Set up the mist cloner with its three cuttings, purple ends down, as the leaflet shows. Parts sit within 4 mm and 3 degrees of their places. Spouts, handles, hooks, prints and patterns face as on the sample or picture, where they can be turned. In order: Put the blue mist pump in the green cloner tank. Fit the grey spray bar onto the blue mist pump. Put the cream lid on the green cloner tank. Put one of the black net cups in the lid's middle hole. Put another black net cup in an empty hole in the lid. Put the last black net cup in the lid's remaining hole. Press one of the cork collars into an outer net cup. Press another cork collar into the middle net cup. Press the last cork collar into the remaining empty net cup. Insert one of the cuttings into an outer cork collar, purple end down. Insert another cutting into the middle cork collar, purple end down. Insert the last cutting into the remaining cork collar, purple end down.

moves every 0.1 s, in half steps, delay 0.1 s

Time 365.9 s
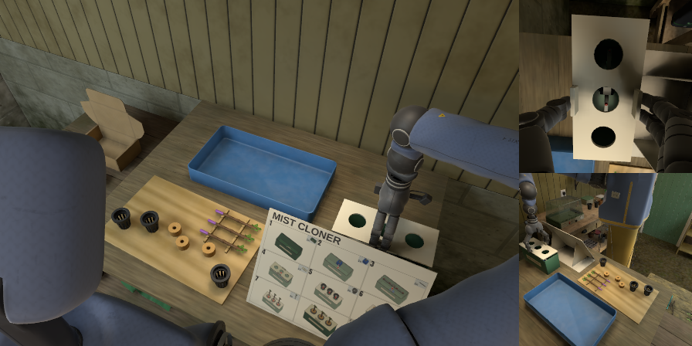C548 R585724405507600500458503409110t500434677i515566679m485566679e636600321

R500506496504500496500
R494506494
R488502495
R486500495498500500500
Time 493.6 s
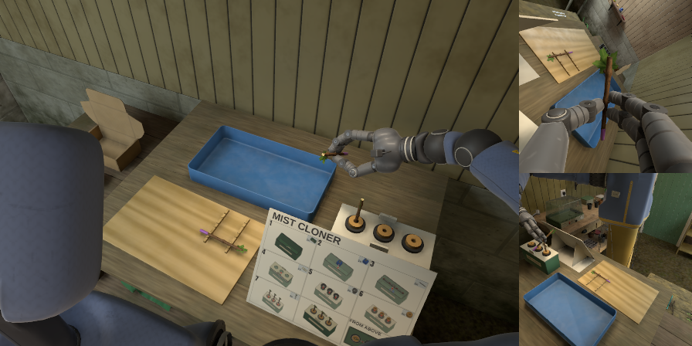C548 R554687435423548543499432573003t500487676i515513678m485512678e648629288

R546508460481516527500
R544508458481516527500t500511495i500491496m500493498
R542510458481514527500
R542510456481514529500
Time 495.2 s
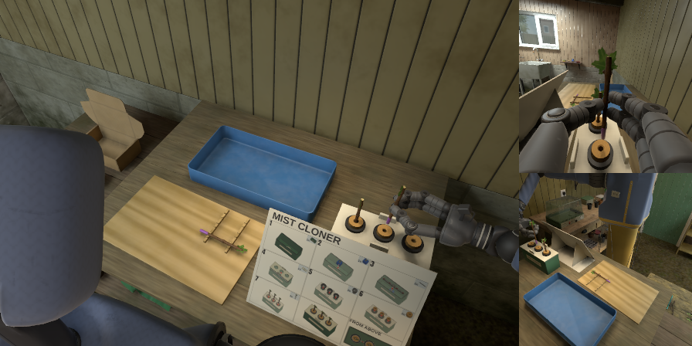C548 R588703403415512552552498585003t500487676i515513678m485512679e646636252

R496504498
R498498498
hold
hold
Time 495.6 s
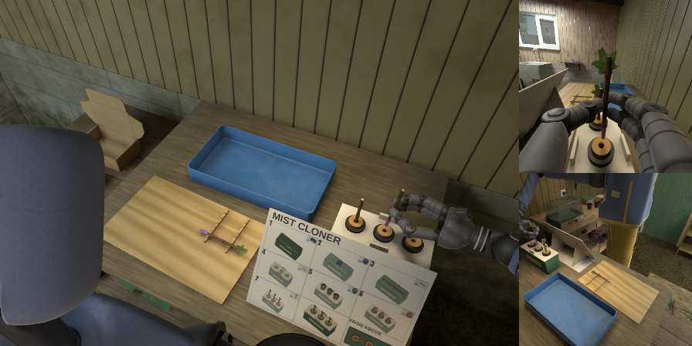C548 R588704403415511552552498585003t500487676i515513678m485512679e646636252

hold
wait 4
R496506498498500498500
R494514498494500496500
R494516498
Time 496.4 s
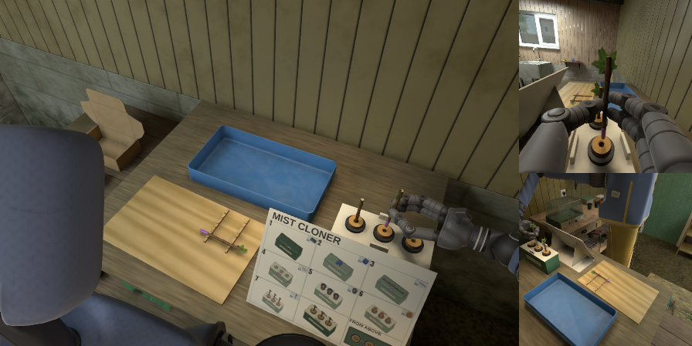C548 R588706403415513552552499585003t500487676i515513678m485512679e646636253

R496514498
R498514498
R498514498
R496520498
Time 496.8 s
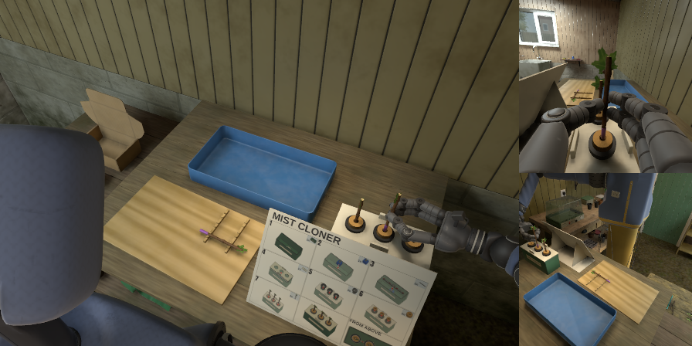C548 R588710403415514551552500585003t500487676i515513678m485512679e647637254

R496526498
R496532498
R496534498
R496530496
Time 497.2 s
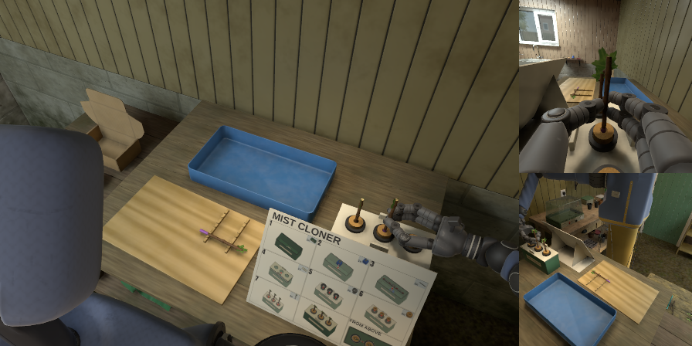C548 R587717403415514551552500586003t500487676i515513678m485512679e647638259

R494524496
R494516496
Ri500492497m500491497
R496500498
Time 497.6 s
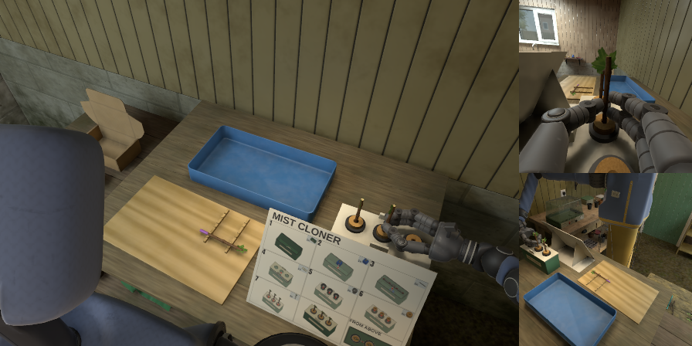C548 R587721403415514551552500585003t500487676i515513678m485512679e647639260

hold
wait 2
Rt500506498i500496499m500496499
Rt500501500i500499500m500499500
Rt500498500i500501500m500501500
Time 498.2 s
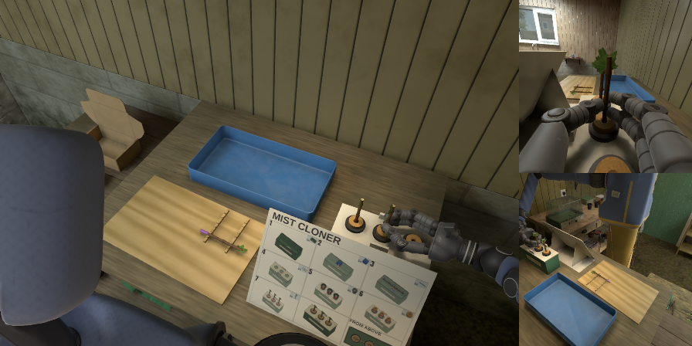C548 R587721403415514551552500585004t500486676i515513678m485512679e647639260

Rt500497500i500503500m500503500
Rt500496499i500504499m500504499
Rt500494500i500506500m500508500
Rt500496500i500504500m500506499
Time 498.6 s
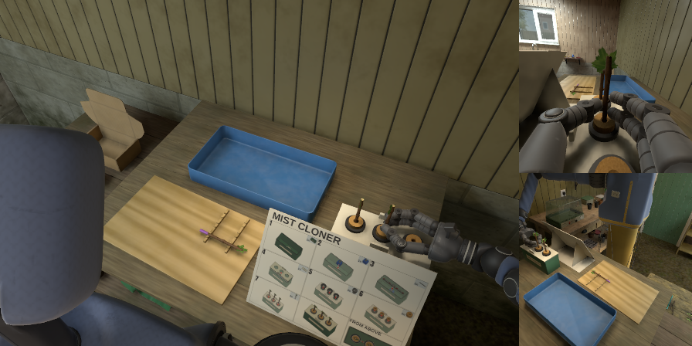C548 R587721403415514551552500585013t500482676i515517678m485517679e647639260

hold
Rm500501500
hold
R498488498m500499500
R498472498
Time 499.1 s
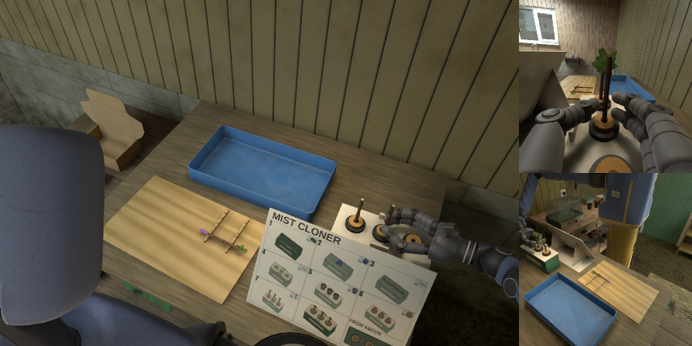C548 R587721403415514551552500585018t500480676i515520678m485520678e647638260

R498462498
R496460498
R498470498
R498484498
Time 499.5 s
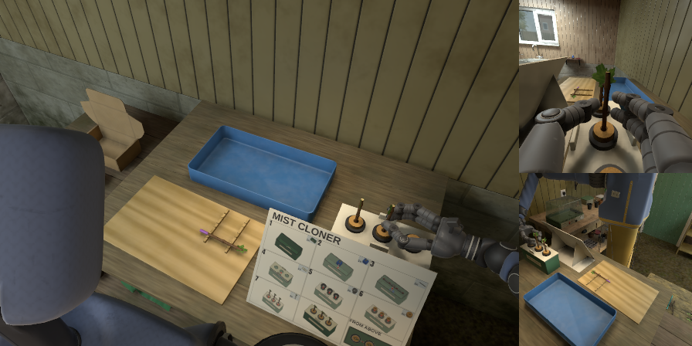C548 R587714403415514552552500585017t500480676i515520678m485520678e647637256

hold
hold
hold
hold
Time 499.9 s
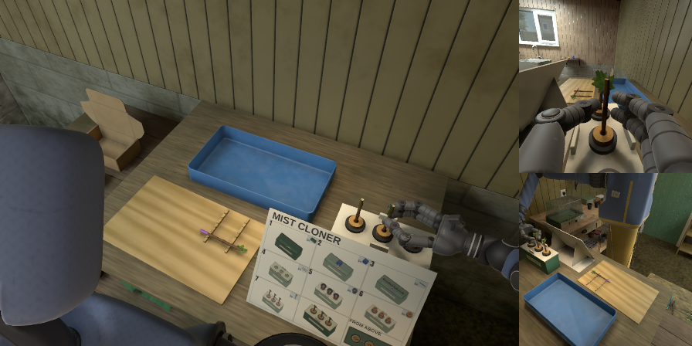C548 R587713403415514551552500585017t500480676i515520678m485520678e647637256

R494496500
Rt500504500i500495500m500496500
R494496500m500495500
Rt500504500i500495500m500495500
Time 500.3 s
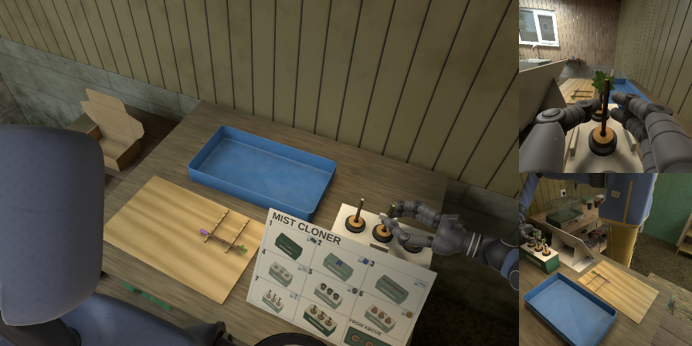C548 R587713403415514551552500585014t500481676i515518678m485518678e647637256

Rt500504500i500494500m500495500
Rt500504500i500495500m500495500
Rt500499500i500499500m500495500
Rt500502499i500497499m500498499
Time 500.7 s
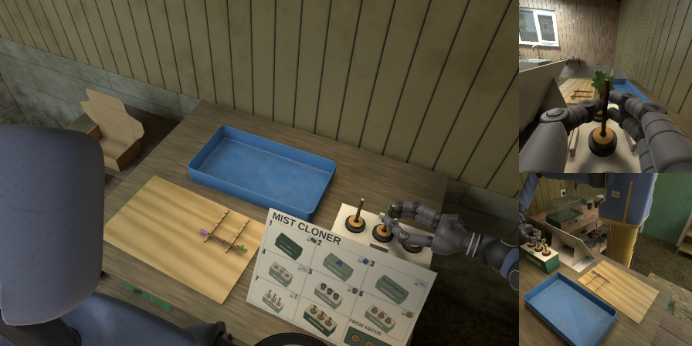C548 R586713403415514551552500585007t500484677i515513679m485513679e647637256

Rt500507497i500494497m500496497
Rt500512495i500491496m500493496
Rt500513495m500492497
R498498498
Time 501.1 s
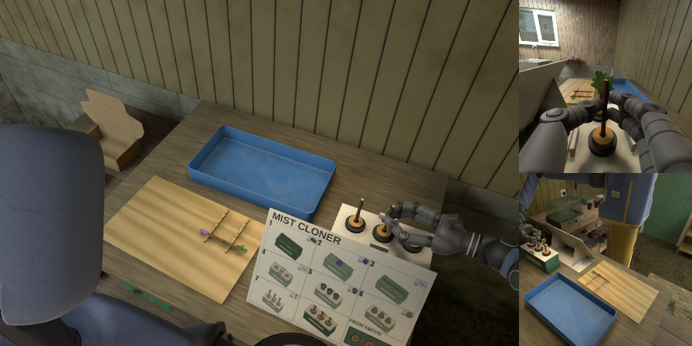C548 R586713403415514551552500585005t500485676i515512678m485512677e647637256

R498506498
R498514496t500511496m500492497
R500518496500500502500
R500518498
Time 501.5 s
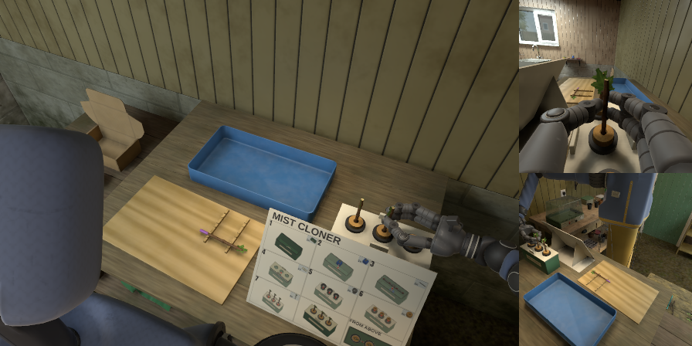C548 R586715403415514551552500585004t500486676i515512678m485512678e647637257

R498512498
hold
R498500496
R498498498
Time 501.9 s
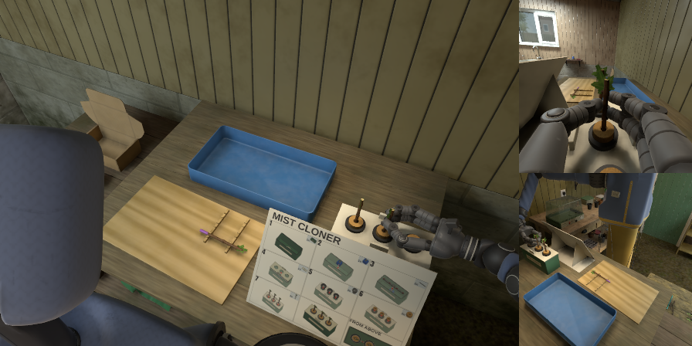C548 R587717403415513551552500585004t500486676i515512678m485512678e647638259

R498498498
R498498498
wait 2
Rt500505498i500496499m500496499
Rt500499500i500499500m500499500
Rt500498500i500501500m500501500
Rt500497500i500503500m500503500
Rt500497500i500504500m500504500
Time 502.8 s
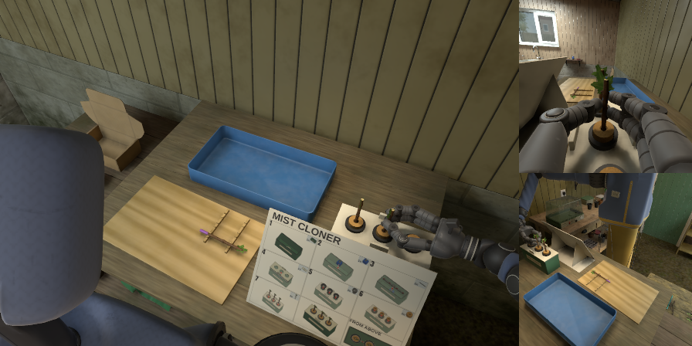C548 R587716403415513551552500585007t500483677i515513679m485513678e647638259

Rt500493500i500508500m500508500
Rt500495500
hold
Rt500499500
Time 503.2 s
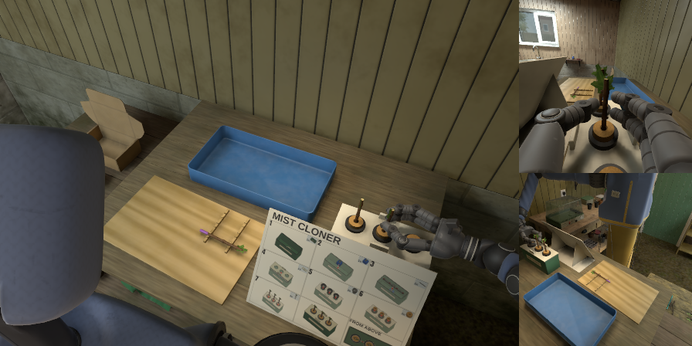C548 R587717403415513551552500585020t500478677i515520678m485520678e647638259

hold
R506494494
R521494483
R533488474502500498500
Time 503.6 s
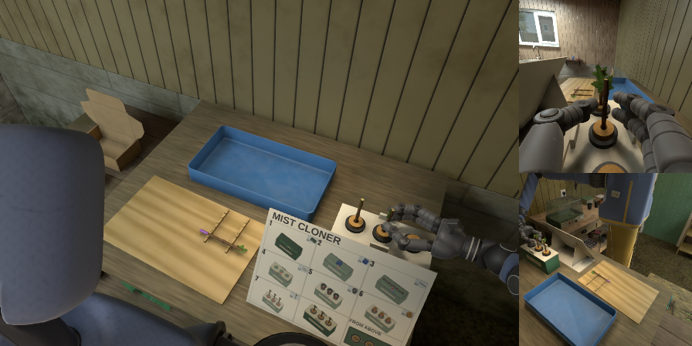C548 R588716402415513551552500586022t500477677i515522678m485522678e647638258

R537478472506500496500
R521460479509498488500
R496440492517496477500
R476428501521494473500
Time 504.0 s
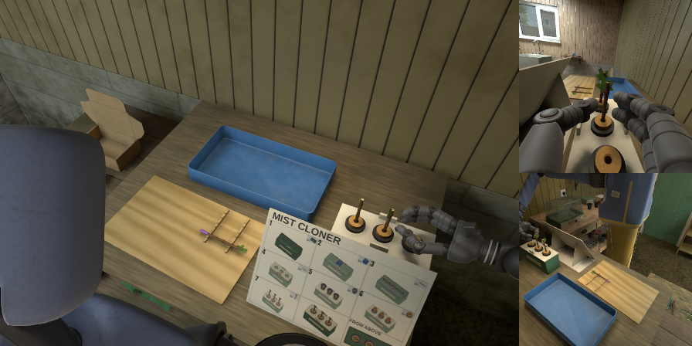C548 R594711398416516552551492586022t500477677i515522678m485522678e646636250

R468424504523494471500
R466428504522492469500
R462436502522490469500
R456446504523490471500
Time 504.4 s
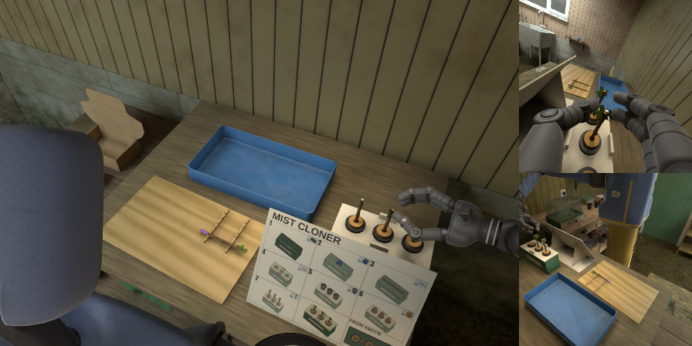C548 R588696399418526551542466584022t500477677i515522678m485522678e644633243

R450454507521490471500e502506500
R444462507521490471500e504506504
R438466507521488471500
R434474507521486471500
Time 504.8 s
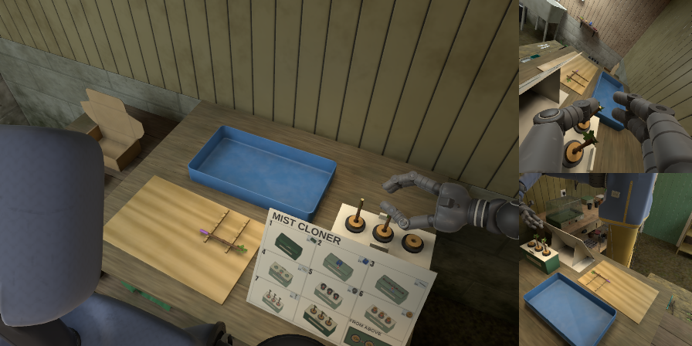C548 R576686401422538550523443579022t500477677i515522678m485522678e645633244

R432478507521486471500
R430482508521486471500
R428484508521484471500
R426486508519484471500
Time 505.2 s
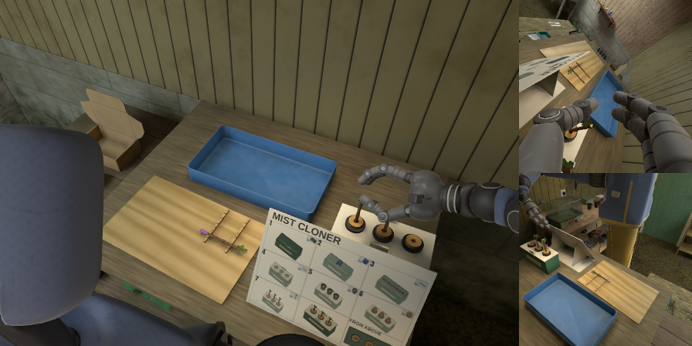C548 R561683403426547548500429570022t500477677i515522678m485522678e646632251

R424490510519484471500
R422492510519482473500
R420494508517482473500
R422496508517482471500
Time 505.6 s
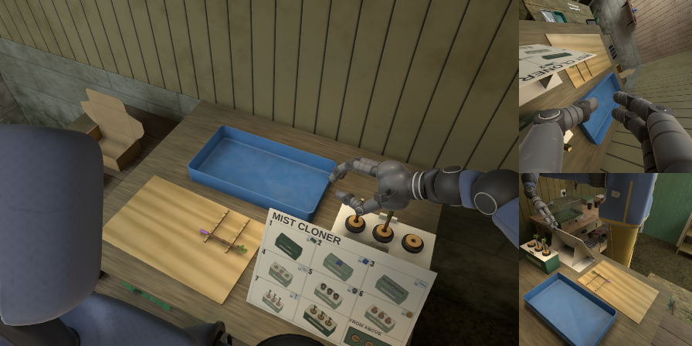C548 R545682405431556545475422558022t500477677i515522678m485522678e648633264

R422496508517480471500
R422496508517480473500
R426496508515480475500e498490578
R438496505513484479500e495486564
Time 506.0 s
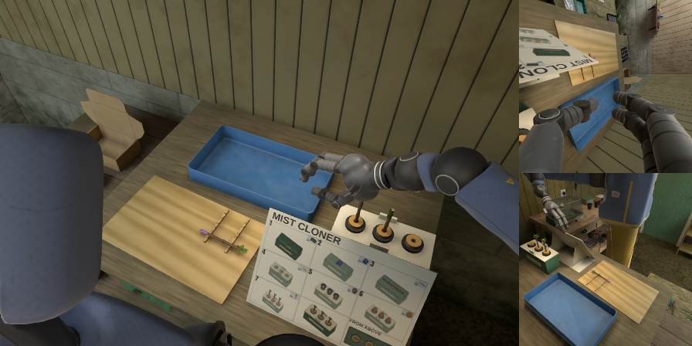C548 R529682408436564542452424543022t500477677i515522678m485522678e648632283

R454494504509488486500
R474496499504494492500
R490496499502498496500
hold
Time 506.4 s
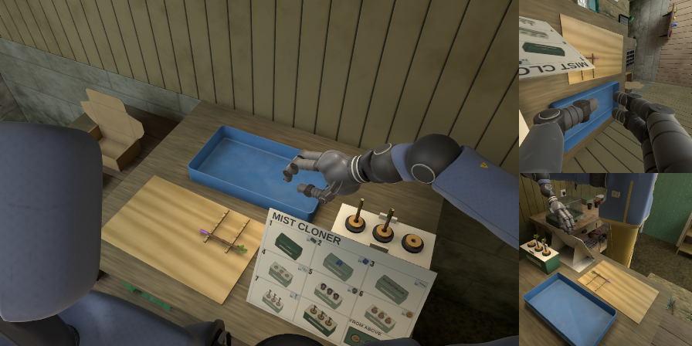C548 R523682408439567542444426537022t500477677i515522678m485522678e647630291

hold
R484498501502496496500
R466498504505492490500
R448498507509486484500
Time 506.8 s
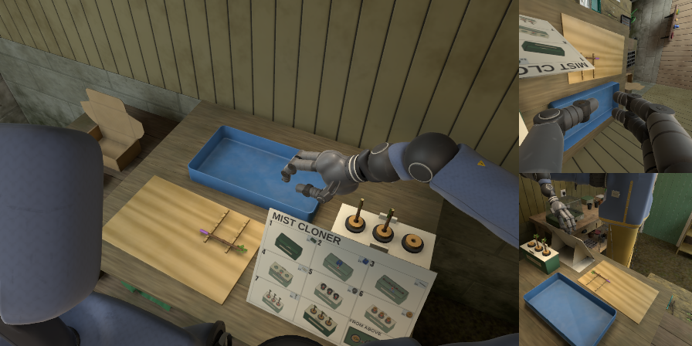C548 R521682409440568541441427534022t500477677i515522678m485522678e647630293

R436498507511480479500
R428500508513478475500
R428502506513476475500e471478598
R432508505513474475500e465474596
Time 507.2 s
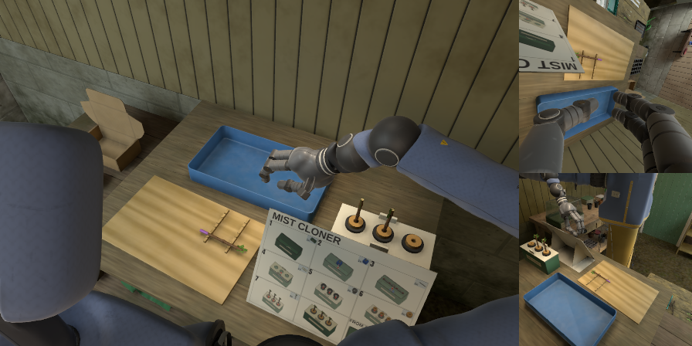C548 R506683411446575538424437516022t500477677i515522678m485522678e641626318

R436512505511474473500
R438518505511474475500
R440522507511474475500
R446524505511474475500
